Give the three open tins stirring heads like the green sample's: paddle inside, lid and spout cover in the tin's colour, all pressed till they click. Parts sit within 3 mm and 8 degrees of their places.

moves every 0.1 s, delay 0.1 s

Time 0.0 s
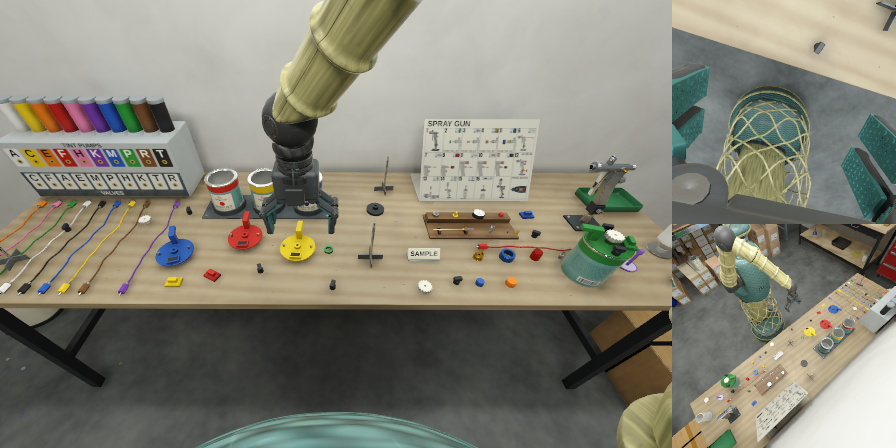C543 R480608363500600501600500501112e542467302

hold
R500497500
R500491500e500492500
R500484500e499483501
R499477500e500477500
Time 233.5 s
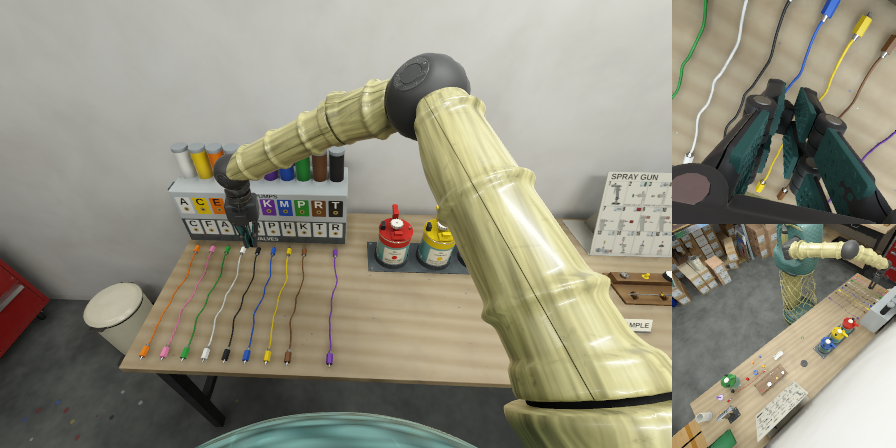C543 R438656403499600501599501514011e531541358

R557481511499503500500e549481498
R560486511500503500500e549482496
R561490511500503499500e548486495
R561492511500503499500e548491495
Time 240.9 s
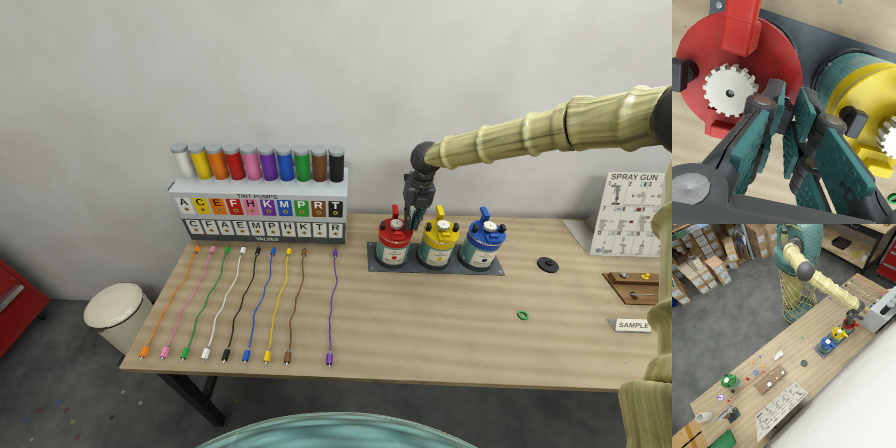C543 R559661424500600500600500496011e618539342

R500509499
R500511500
R500514500
R500516500
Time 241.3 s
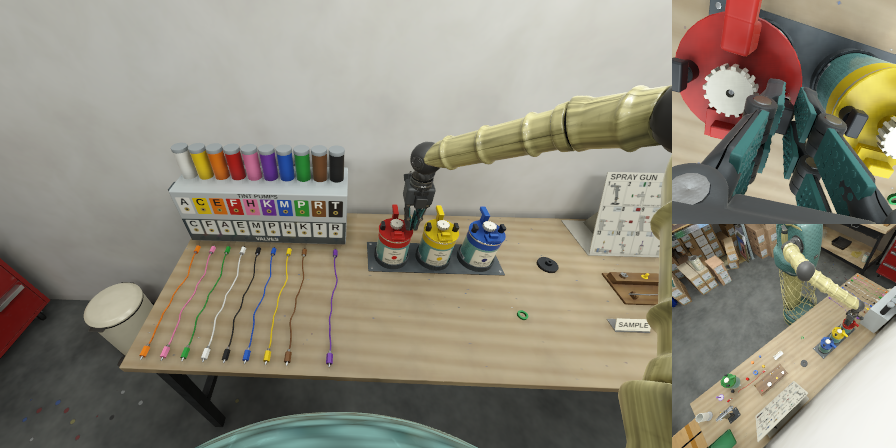C543 R559661425500600501600500496011e618539342

R500519499
R500521499
R500502502500500500500
R500502501499500500500
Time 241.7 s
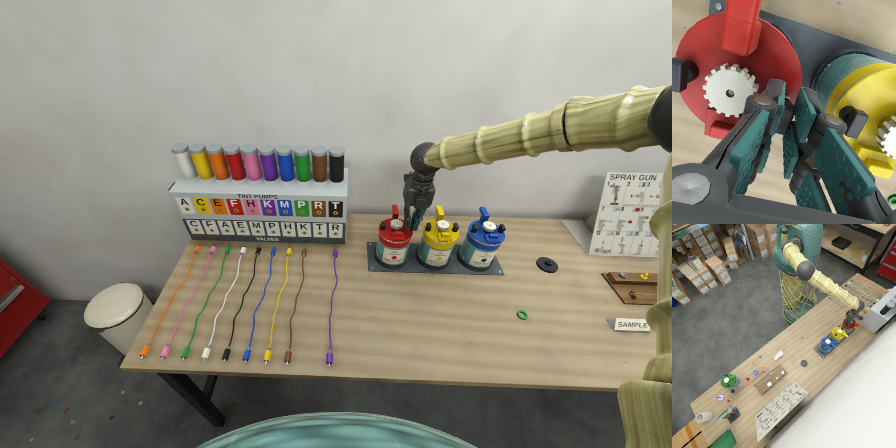C543 R559661425500600501600500496011e618539343

hold
hold
hold
hold
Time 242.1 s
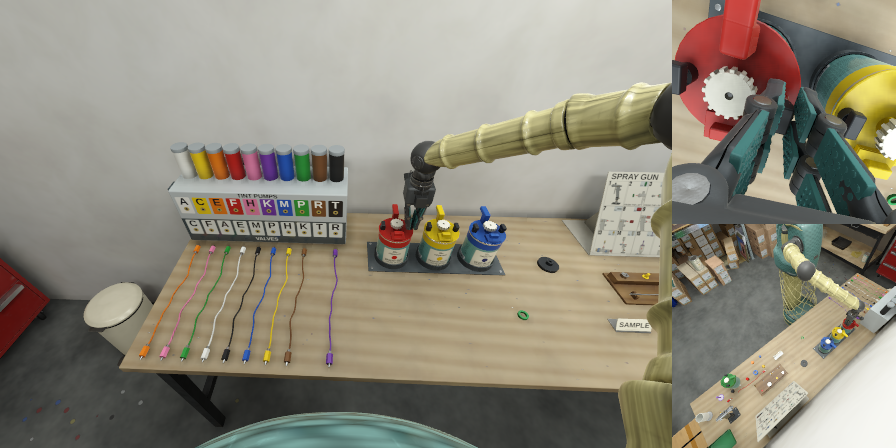C543 R559661425500600501600500496011e617538342

hold
R499503498499500500500
hold
R500503500
R500503500
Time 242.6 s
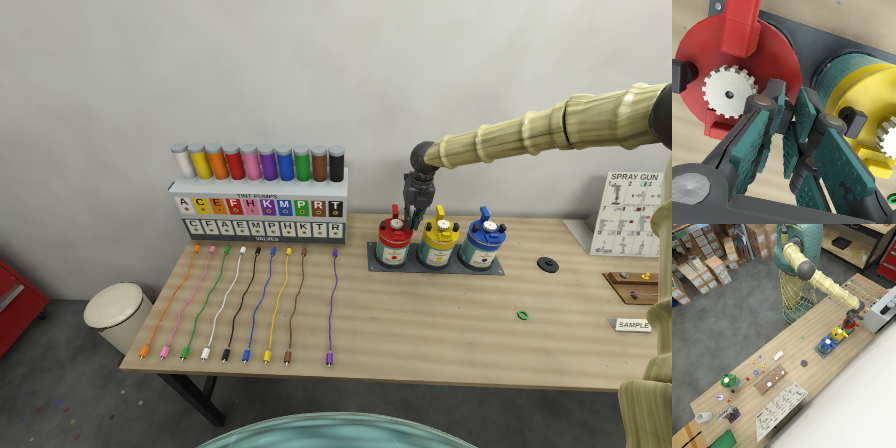C543 R559661425500600501600500496011e617538342

R500503498
R499502499
R499503500
R499503501
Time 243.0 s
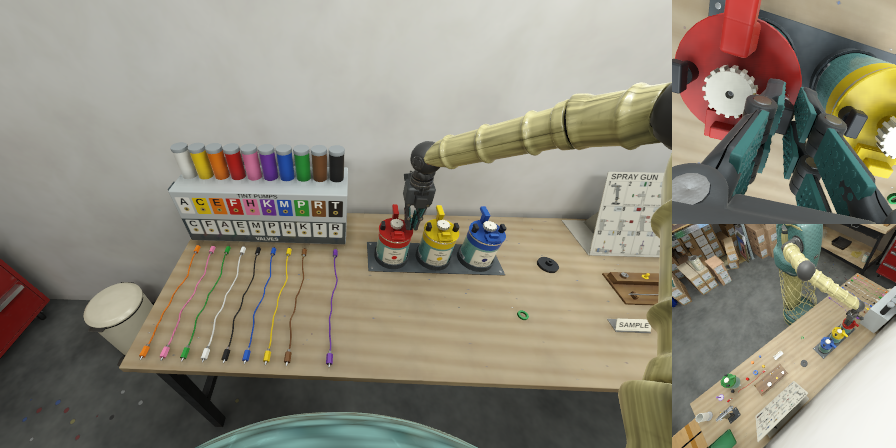C543 R559661425500600500600500496011e617538342

R499502501
hold
R500503502
R501502502
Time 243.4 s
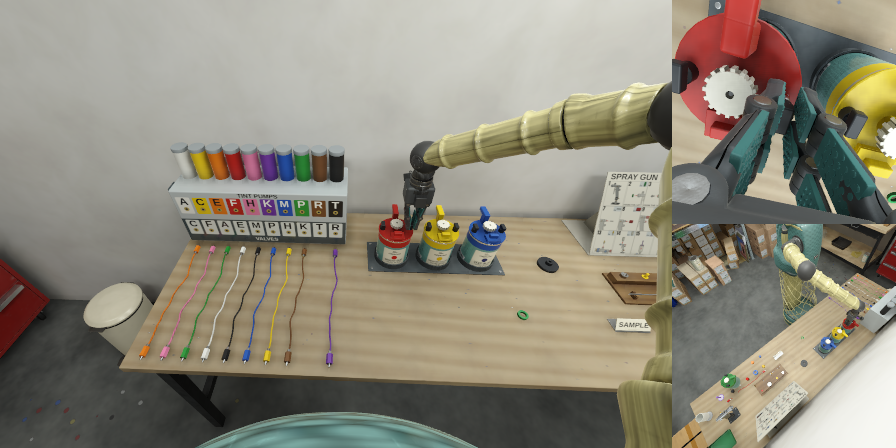C543 R559661425500600500600500496011e616538342

R501502501
R501503499
R501503498
R501502498
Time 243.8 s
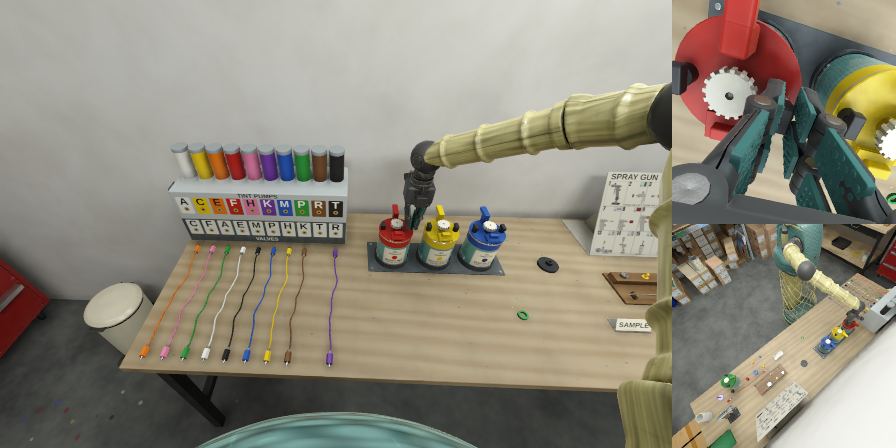C543 R559661425500600500600500496011e617538342

R501502498
R500503497
R499503497
hold
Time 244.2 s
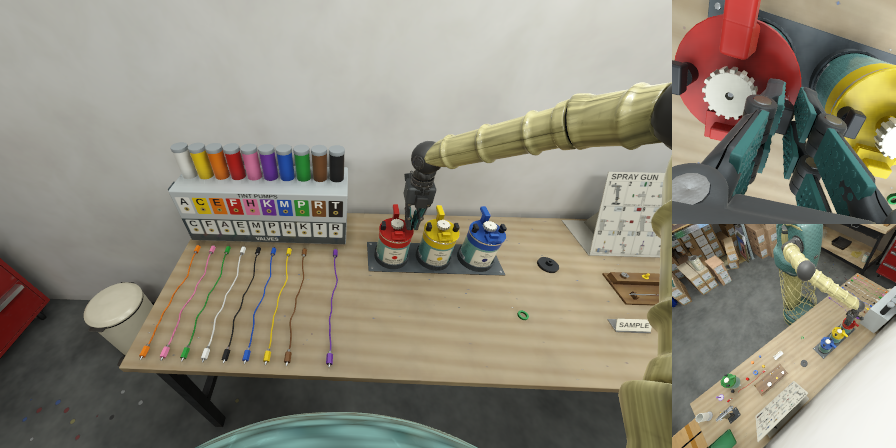C543 R560661425500600500600500496011e617538342

R498502499
R497502500
R496503501
hold
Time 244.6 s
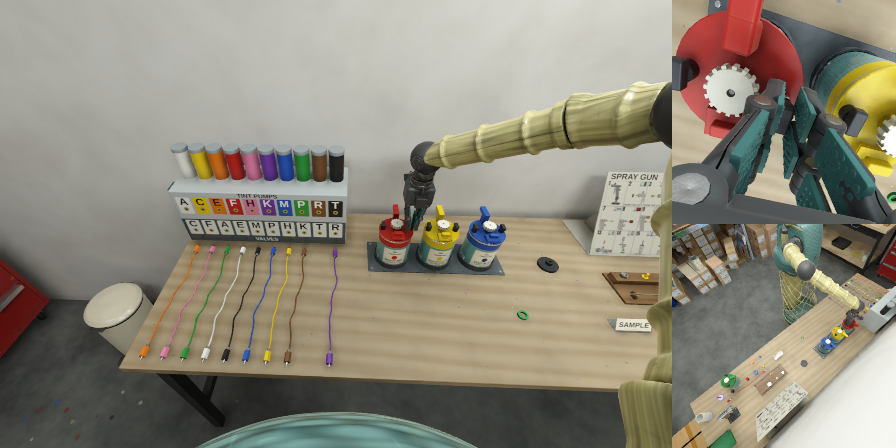C543 R559661424500600500600500496011e616538342

R498502502
R499502503
R500503503
R501503502
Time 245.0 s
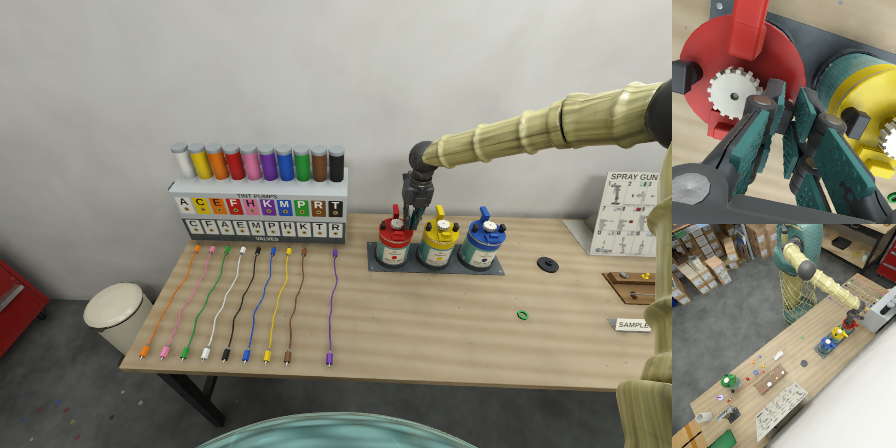C543 R558661425500600500600500496011e616538343

R502502501
hold
R502503501
R503503501
